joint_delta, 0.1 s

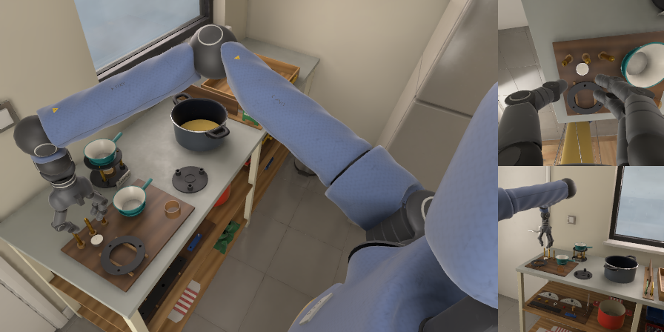R joints 103 13 -115 86 -69 14 -107, 834 21 1010, 1 0 -100, 0 -100 0, 47, tips 0 -36 176, 15 34 178, -15 34 178. Torso joints 787. Base. Camera 178 181 1825, 36 -59 -72, -80 -59 8

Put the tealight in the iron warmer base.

R475498492490516480500501t500500500i500501500m500501500 B500500500
